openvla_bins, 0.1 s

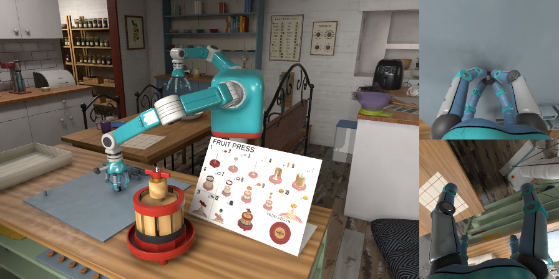R -191 -315 1953, 0 95 31, -15 31 -94, 126, tips 0 -73 123, 72 0 123, 0 72 123, -72 0 123. L -387 203 1326, 0 95 31, -100 3 -9, 17, tips 0 14 123, 15 0 123, 0 -16 123, -15 0 123. Base. Camera 632, 0 -95 -31

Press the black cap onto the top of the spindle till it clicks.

128 128 128 128 128 128 255 128 128 128 128 128 128 128 128 128 128 128 128 128 128 128 128 128 128 3 128 128 128 128 128 128 128 128 128 128 128 128 128 128 128
